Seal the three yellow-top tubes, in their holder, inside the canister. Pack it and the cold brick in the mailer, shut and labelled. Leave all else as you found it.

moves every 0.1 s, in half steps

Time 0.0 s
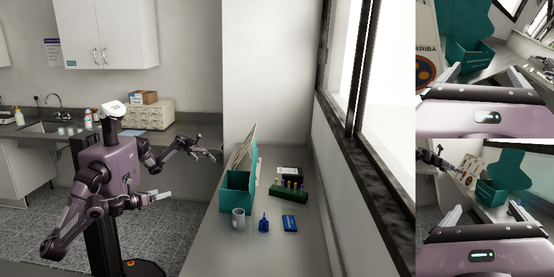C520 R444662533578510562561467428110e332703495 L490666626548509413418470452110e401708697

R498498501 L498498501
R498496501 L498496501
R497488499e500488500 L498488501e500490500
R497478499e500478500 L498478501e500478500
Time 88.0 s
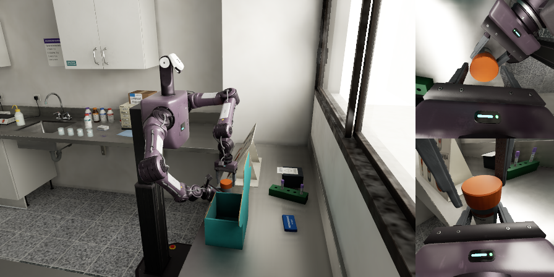C520 R519698591580529552554500416053e438623510 L516686590500600501409500541074e526585656

hold
L498500502500500500460
L498500502500500500460
L498500502500500500460
L498498502500500500460
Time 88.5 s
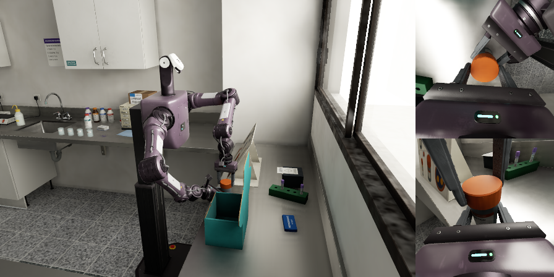C520 R519698591580529552554500416053e438623510 L516686589500600501408500539062e525585655

L498498504500502500490
L498498504500502500490
L496498504500500500490
hold
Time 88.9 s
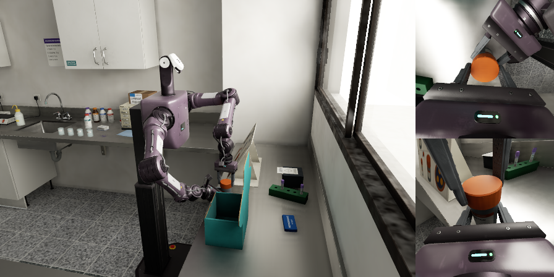C520 R519698591580529552554500416053e438623510 L516686589500600501408500539061e526585655

hold
hold
hold
L498500502
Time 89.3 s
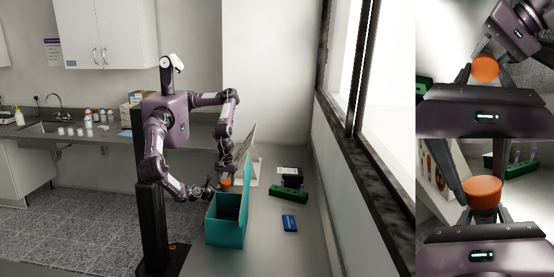C520 R519698591580529552554500416053e438623510 L516686589500600501408500539061e526585656

L498502502500508500500
L498504502500544500500
L496504504500588500500
L494502502500610500500
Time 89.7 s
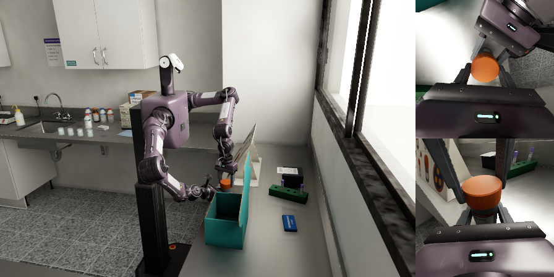C520 R520698591582529550552500414054e438623511 L516686589501600500423500564061e524582654

L496502504502606500500
L498502506502570500500
hold
hold
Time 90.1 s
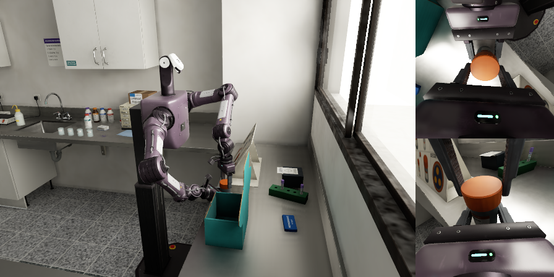C520 R519698591582529549552500414053e438624511 L517686589501600501461500592062e522578653

hold
R498498504500494500527 L494502506500508502515
hold
hold
